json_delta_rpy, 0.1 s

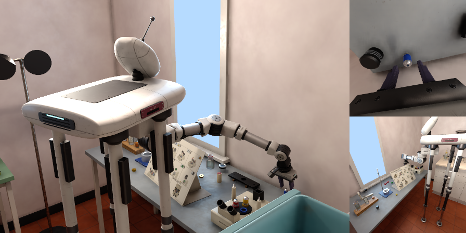R 695 -515 62, 26 -9 -96, 32 95 0, 50. Base. Camera -938 -944 1026, 78 53 -33, 56 -83 -3

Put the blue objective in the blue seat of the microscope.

{"arm": {"position": {"x": -0.3, "y": 0.1, "z": -6.3}, "grip": 0.30}}
